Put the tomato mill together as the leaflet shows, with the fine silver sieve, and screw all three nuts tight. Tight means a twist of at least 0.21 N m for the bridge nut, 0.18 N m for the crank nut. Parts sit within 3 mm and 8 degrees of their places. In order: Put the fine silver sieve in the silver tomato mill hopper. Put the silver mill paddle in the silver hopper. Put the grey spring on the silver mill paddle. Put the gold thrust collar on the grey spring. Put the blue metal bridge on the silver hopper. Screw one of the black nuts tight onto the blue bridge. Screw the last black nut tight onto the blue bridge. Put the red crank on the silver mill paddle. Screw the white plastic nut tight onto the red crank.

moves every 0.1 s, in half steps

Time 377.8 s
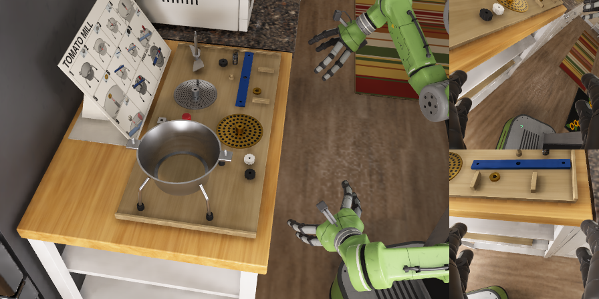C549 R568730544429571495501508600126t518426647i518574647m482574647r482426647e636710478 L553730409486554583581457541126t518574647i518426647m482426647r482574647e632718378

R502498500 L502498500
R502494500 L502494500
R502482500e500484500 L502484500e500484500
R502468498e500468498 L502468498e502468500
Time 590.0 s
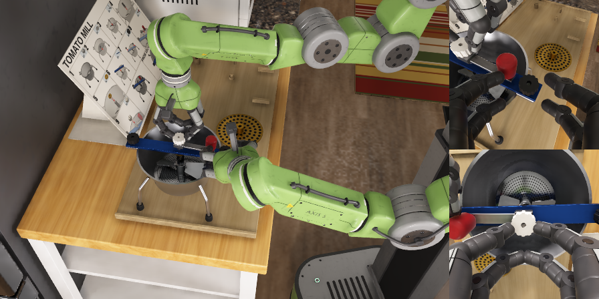C549 R474701444500600500403500525019t518483646i518518645m482505641r482495641e547652463 L498705429479560577596500527045t518530646i518469647m482470646r482530646e585691379

R515498496500562498500t501517493i500476490m500485492r500515492e502500498
R511498496500542500500t499500500i500499500m500499500r500501500
R507498497500522500500t500499500i500501500m500501500r500499500
R504498499t500499500i500501500m500501500r500499500 Li500501500
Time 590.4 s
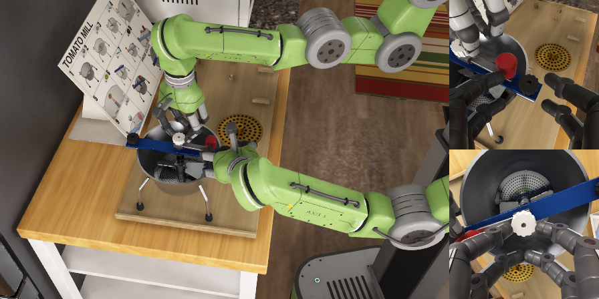C549 R475701443500600500413500550024t517481646i518520646m482507642r482493642e549652463 L498705428479560577596500527045t518530646i518470647m482470646r482530646e585691379

R502498500500494500500t500499499i500501499m500501499r500499499
R500498502500478500500t500498500i500501500m500502500r500498500
R493500503500450500500t501494500i500505500m500511502r500489502
R489500504500420500500i500506501m500513504r500487504
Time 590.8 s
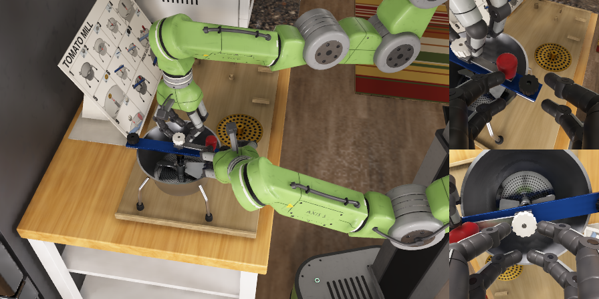C549 R474701444500600500403500526031t518476646i518523646m482513643r482487643e548653463 L498705429479560577596500527044t518530646i518470647m482470646r482530646e585691379

R486498502500402500500t501498501m500513504r500487504
R484498497500394500500i500501501m500508503r500492503e474518496 Le498498500
R485498493500392500500i500499500m500505501r500495501e475520494 Le498496500
R487498492500394500500t500500499e477518492 Le498496500
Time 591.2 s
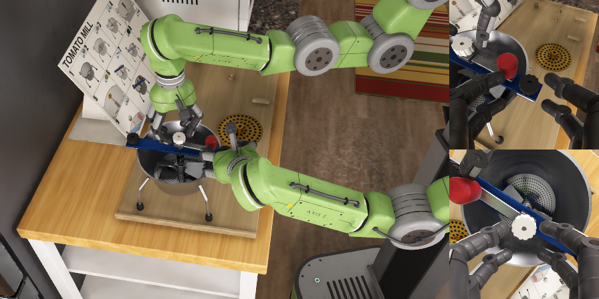C549 R470701443500600500409500459034t518476647i518526647m482523646r482477646e543656462 L498705429479560577596500527044t518530646i518470647m482470646r482530646e585690379

R490498488500394500500i500499500m500502500r500498500
R494498487500394500500t500499500
R496498485500394500500
R499498484500394500500e493502493
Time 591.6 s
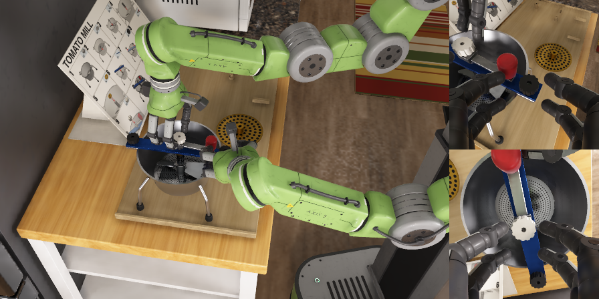C549 R468701440500600501473501404034t518475647i518525647m482525646r482475646e540659460 L498705429479560577596500527044t518530646i518470647m482470646r482530646e585690379

R501498484500394500500e497496493
R505498485498392500500e499500494
R507498485498394500500e501504494
R509498485500394502500e503500494
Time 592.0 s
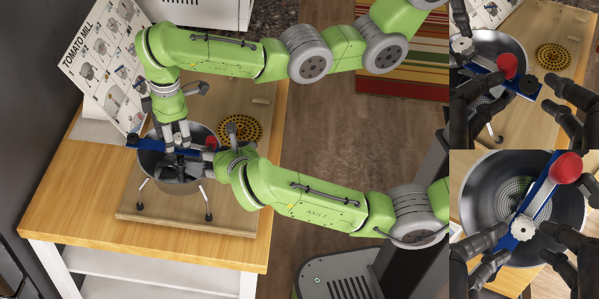C549 R468701437500600500549500413034t518475647i518525647m482525646r482475646e540659459 L498705428479560577596500527044t518530646i518470647m482470646r482530646e585690379

R512498488500392502500e507500495
R516500491500394500500e505504497
R517500493500394500500e505504497
R517498495500394500500e506502499
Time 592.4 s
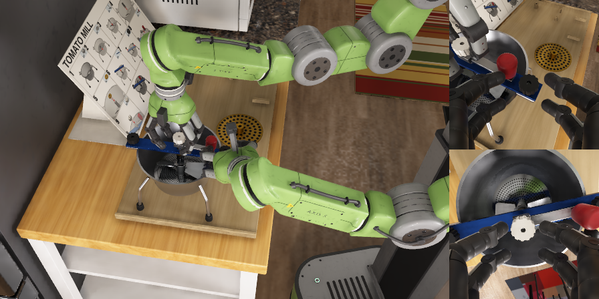C549 R471701435500600500596500473034t518475647i518525647m482525646r482475646e542660458 L498704428479560577596500527044t518530646i518470647m482470646r482530646e585690379

R517496497500404500500e506500499
R514498498500424500500e508498501 Le498500500
R510498500500448500500t500506500i500495500m500495500r500505500e504500501
R508500501500470500500t500512500i500489500m500490500r500510500e500500500
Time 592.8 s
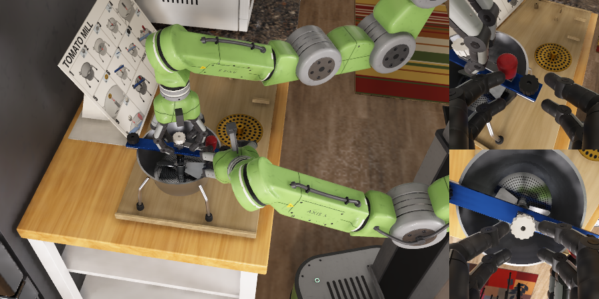C549 R473701434500600500597500523029t519478647i518523647m482523646r482478646e544660459 L498705428478560577596500527044t518530646i518470647m482470646r482530646e585690379

R504498501500484500500t500509500i500492500m500492500r500508500e500496500
Rt500507497i500489496m500490497r500510497
Rt500518490i500472486m500476488r500523488
Rt500529483i500458474m500465477r500535477
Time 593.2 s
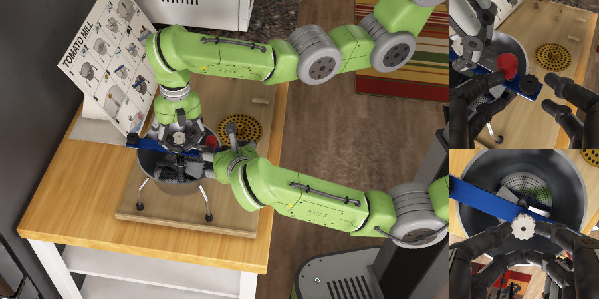C549 R474701434500600500596500527021t519481646i518519646m482505641r482494641e544659459 L498705428479560577596500527044t518530646i518470647m482470646r482530646e585689379

Rt500531483i500458473m500471480r500529480
Rt500533482i500456472m500472482r500528482
R504496501
R502496500500512500500t500532483
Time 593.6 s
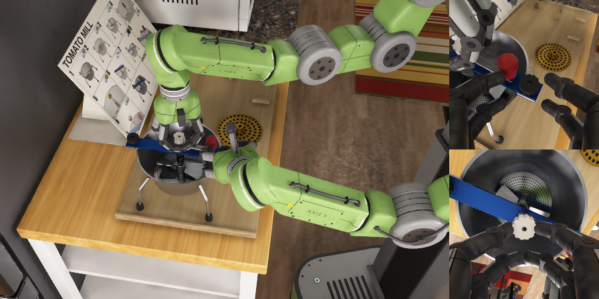C549 R473701434500600500597500526020t519482646i518519646m482505641r482495641e544659459 L498705428479560577596500527044t518530646i518470647m482470646r482530646e586689379

R498496502500536500500
R494496501500564500500
R489496502500592500500
R489496506502608500500 Li500499500
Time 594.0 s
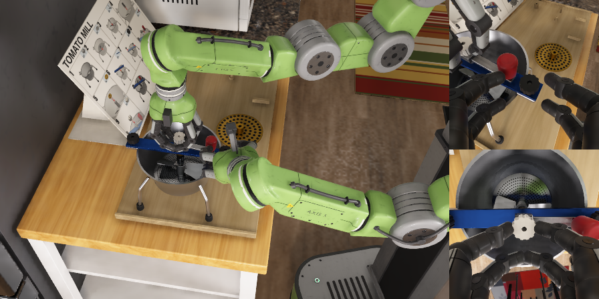C549 R471701435500600499596500474020t518482646i518519646m482505641r482495641e543656459 L498705428479560577596500527044t518530646i518470647m482470646r482530646e586689379

R488496508502614500500
R492498513500616500500
R495496515500616502500e491486505
R497496516502616500500e493494505
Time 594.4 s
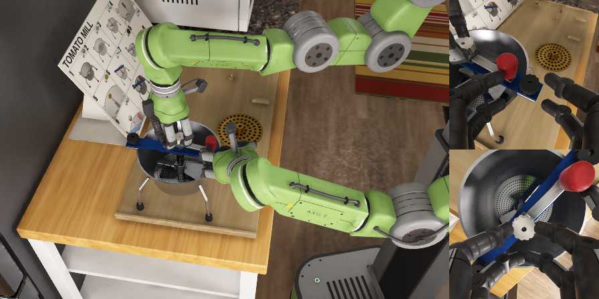C549 R468701437500600500544500410020t518482646i518518646m482505641r482495641e542652460 L498705428479560577596500527045t518530646i518469647m482470646r482530646e586689379

R501498516502616500500e493498505 Li500501500
R505498517500614500500e497498506 Le496500499
R509496518500614500500e499502508
R512498514500614500500e503502507
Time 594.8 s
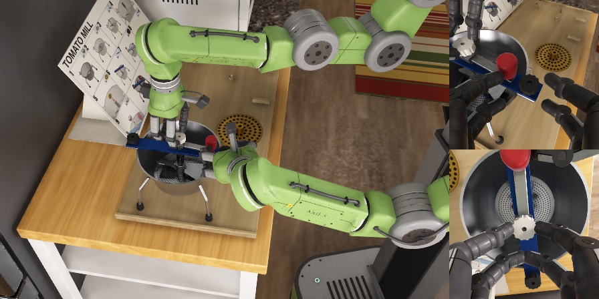C549 R468701441500600500462500408020t518482646i518519646m482505641r482495641e542652461 L498705429479560577596500527045t518530646i518469647m482470646r482530646e586690379

R516498513500616500500e505498505 Le496500499
R518496511500616498500e505502505
R521498510500616498500e508498503 Li500502500e494506499
R521498506500614498500e510500502
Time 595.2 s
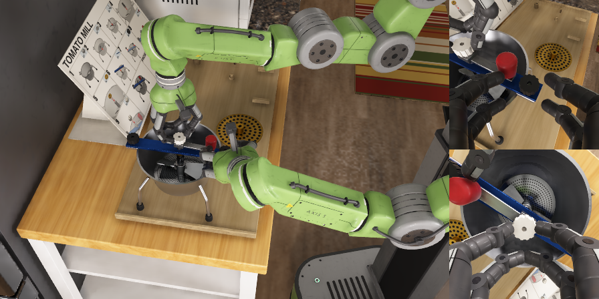C549 R471701443500600500405500468020t518483646i518519646m482505641r482495641e545652463 L498705429479560577596500527044t518530646i518470647m482470646r482530646e585690379

R522498502500614498500e510502502
R521498498500604498500e506502499
R517496495500584500500
R513498496500562500500t500517493i500475489m500485492r500515492
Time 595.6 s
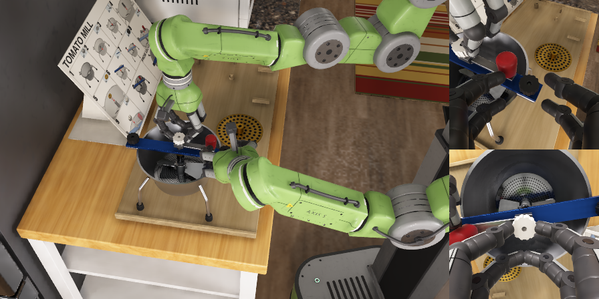C549 R474701443499600500407499536020t518482646i518519646m482505641r482495641e548652463 L498705429479560577596500527044t518530646i518471647m482470646r482530646e585690379

R511496496500540498500t499500500i500499500m500499500r500501500
R509496497500522498500t500499500i500501500m500501500r500499500
Rt500499500i500501500m500501500r500499500
R502500500500494500500t501498499m500501499r500499499e494506499 Li500500501
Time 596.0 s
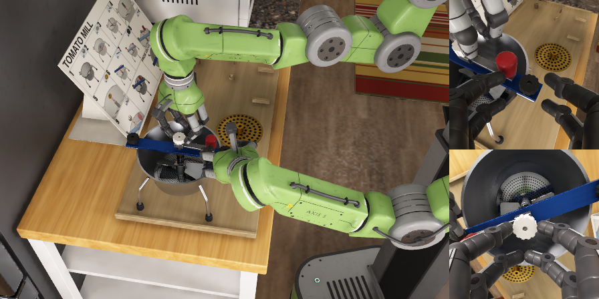C549 R475701443500600500413500549026t518480646i518522647m482507642r482493642e549651463 L498705428479560577596500527044t518530646i518471647m482470646r482530646e585690379

R500500502500478500500t500498500i500501500m500502500r500498500e490512498 Li500499500e496496499
R495500503500452500500t500495500i500504500m500511502r500490502
R491498505500420500500i500505500m500514504r500487504
R487500502500400500500i500503500m500513504r500487504
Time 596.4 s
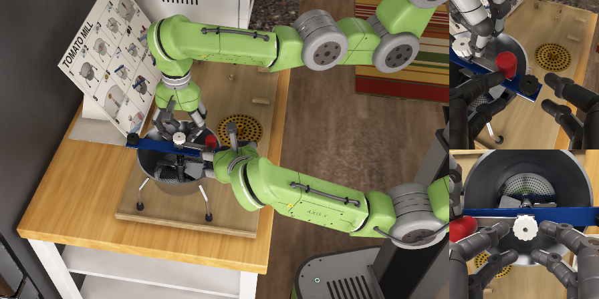C549 R473701443500600500400500507035t518476646i518526647m482518644r482482644e547653463 L498705429479560577596500527044t518530646i518470647m482470646r482530646e585690379

R486498500500394500500i500499500m500508503r500491503
R486496498500392500500i500499500m500505501e477520494 Le498498500
R489498494500394500500i500499500
R490498490500394500500m500502500
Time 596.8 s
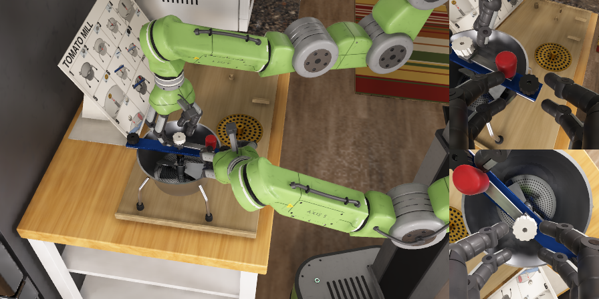C549 R470701442500600501424500435034t518475646i518525647m482524646r482476646e543657462 L498705429479560577596500527044t518530646i518470647m482470646r482530646e585690379

R492498486498394500500r500499500
R495498485498394500500
R498498486500394500500
R501498484500394502500e493504491
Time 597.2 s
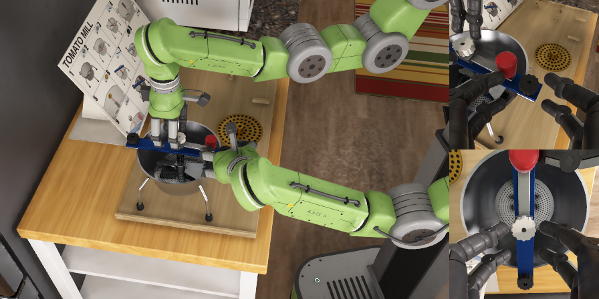C549 R468701439500600500493500400034t518475646i518525647m482525646r482475646e540659460 L498705429479560577596500527044t518530646i518470647m482470646r482530646e585690379

R505498483500394502500e499498492
R507498485500394500500e499498492
R510498488500394500500e501502494
R512498488500392500500e503502494
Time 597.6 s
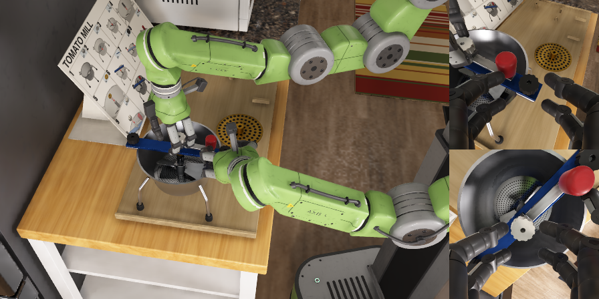C549 R469701436500600500565500424034t518475646i518525647m482525646r482475646e540659459 L498705428479560577596500527044t518530646i518470647m482470646r482530646e585690379

R514498488500394500500e505502497
R517500493500394500500e511498498 Le498500500
R519500495498394500500e510500500
R517498497500404500500e510498502 Le496502499
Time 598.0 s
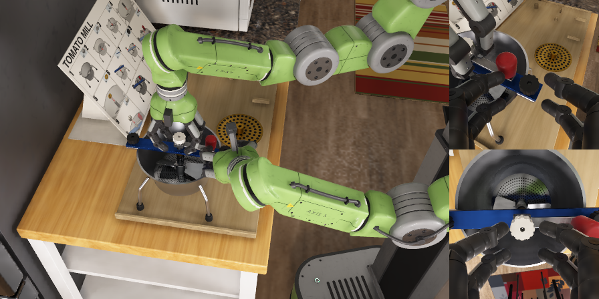C549 R472701434500600500600500492034t518475646i518525647m482525646r482475646e542660458 L498704428479560577596500527044t518530646i518470647m482470646r482530646e585690379

R514498500500424500500e506500501
R510498502500448500500t500504500i500494500m500495500r500505500e504500501
R508498501500468500500t500510500i500489500m500490500r500511500e500502500
R504498501500484500500t500511500i500489500m500489500r500511500e498500500
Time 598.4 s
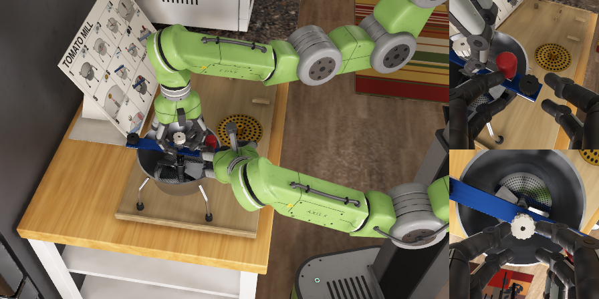C549 R474701435500600500596500527024t518479647i518519647m482519646r482482647e544660459 L498705428479560577596500527044t518530646i518470647m482470646r482530646e585690379

Rt500506498i500491497m500491497r500509497
Rt500517491i500474486m500478488r500522488
Rt500528484i500460474m500466478r500534477
R504498501t500530483i500459473m500471480r500529480
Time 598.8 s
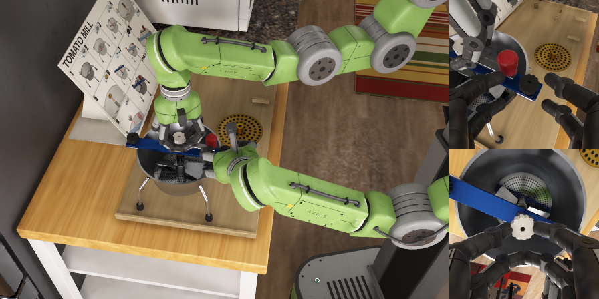C549 R474701435500600500596500527020t518481646i518517646m482505640r482495640e544660459 L498705428479560577596500527044t518530646i518470647m482470646r482530646e585690379

Rt500533483i500457473m500472482r500528482
Rt500532483
R502496500500512500500
R498496500500534500500r500528481
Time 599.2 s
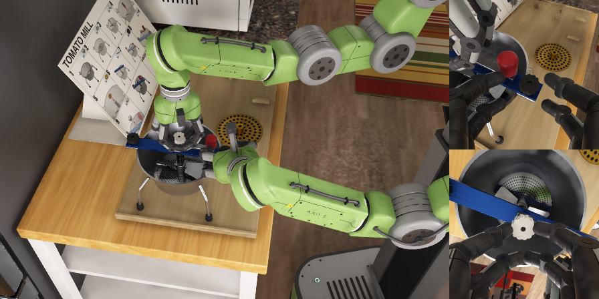C549 R473701435500600500598500521020t518481645i518517646m482505641r482495641e544660459 L498705428479560577596500527044t518530646i518470647m482470646r482530646e585690379

R494496499500562500500
R490496500500588500500
R489496504500602500500
R489496506502606502500 Li500501500
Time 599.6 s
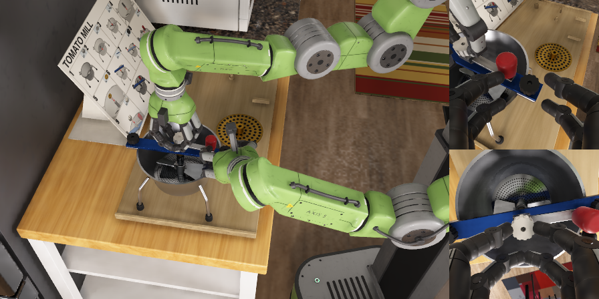C549 R471701435500600500590500457020t518481645i518517646m482505641r482495641e543655459 L498705428479560577596500527045t518530646i518470647m482470646r482530646e585690379

R490496508502608500500
R494496511500608500500
R496496513500608500500e495488505
R498496514500608500500e493496505
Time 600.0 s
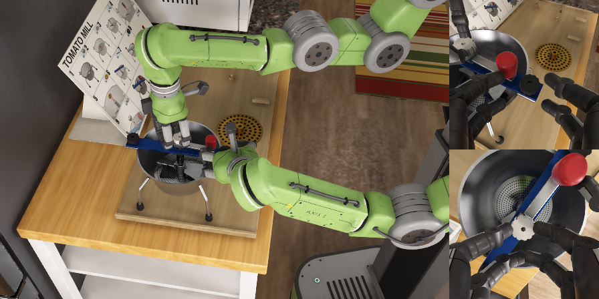C549 R468701437500600500533500406020t518481645i518517646m482505641r482495641e542651460 L498705428479560577596500527045t518530646i518470647m482470646r482530646e585690379

R502496514500608500500e495500505
R505496515502608500500e497500506
R508496514502608500500e501502504
R512496514500608500500e501502506
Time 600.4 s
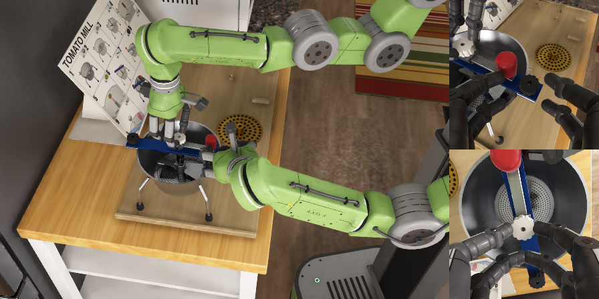C549 R468701441500600500456500410020t518481645i518517646m482505641r482495641e542651461 L498705429479560577596500527045t518530646i518470647m482470646r482530646e585690379

R514496513500606500500e503500507
R516498511500608500500e503502505
R517496507500600500500e508498503 Le496500499
R515496505500582498500e504496503
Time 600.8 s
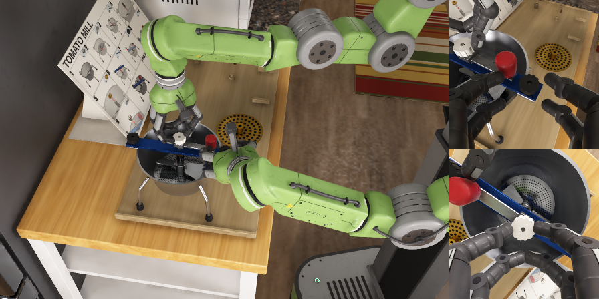C549 R470701443499600500407499464020t517481645i518518646m482505641r482495641e545652462 L498705428478560577596500527045t518530646i518469647m482470646r482530646e585690379

R514496502500562498500e498500500
R510496500500544498500 Li500502499
R508496499500526500500
hold
